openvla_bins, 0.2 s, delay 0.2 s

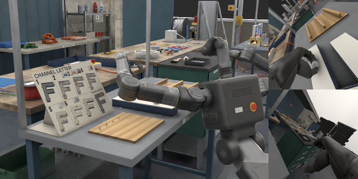R 637 -180 2286, -11 58 81, -13 -81 57, 86, tips 15 -4 124, 21 98 125, 4 97 125, -13 98 122, -27 94 107. L -14 6 2013, -2 97 26, -42 23 -88, 19, tips 16 -29 124, 24 -64 125, 6 -63 125, -10 -43 56, -22 -41 51. Base. Camera 566, 1 -97 -25

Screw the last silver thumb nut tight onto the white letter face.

128 128 128 128 128 128 229 128 128 128 128 128 128 128 128 128 128 128 128 128 128 128 128 128 129 127 216 151 12 128 128 128 128 128 128 128 128 128 128 128 128 128 128 128 128 128 128
